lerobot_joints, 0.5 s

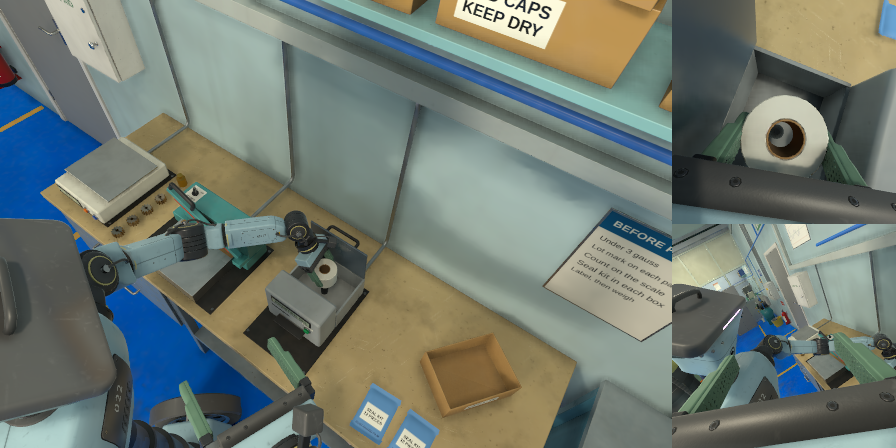R joints 84 23 -27 89 -41 83 -15, 343 -59 1520, -45 88 -13, 88 42 -21, 110. L joints 29 42 -20 65 -114 67 -44, 538 421 887, 38 -30 -88, -60 -80 1, 75. Torso joints 402. Camera 427 -250 2078, 12 58 -81, 99 -15 3
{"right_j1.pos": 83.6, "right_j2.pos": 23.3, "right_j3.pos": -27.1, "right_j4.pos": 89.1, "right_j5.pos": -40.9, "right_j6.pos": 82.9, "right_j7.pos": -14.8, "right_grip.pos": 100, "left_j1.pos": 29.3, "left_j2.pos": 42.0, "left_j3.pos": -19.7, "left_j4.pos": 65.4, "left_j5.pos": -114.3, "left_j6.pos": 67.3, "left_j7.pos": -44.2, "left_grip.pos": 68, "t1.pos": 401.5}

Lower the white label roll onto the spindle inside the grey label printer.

{"right_j1.pos": 83.6, "right_j2.pos": 23.4, "right_j3.pos": -27.1, "right_j4.pos": 89.1, "right_j5.pos": -40.9, "right_j6.pos": 82.9, "right_j7.pos": -14.8, "right_grip.pos": 100, "left_j1.pos": 29.6, "left_j2.pos": 40.2, "left_j3.pos": -20.4, "left_j4.pos": 61.0, "left_j5.pos": -114.2, "left_j6.pos": 64.8, "left_j7.pos": -47.3, "left_grip.pos": 61, "t1.pos": 401.6}
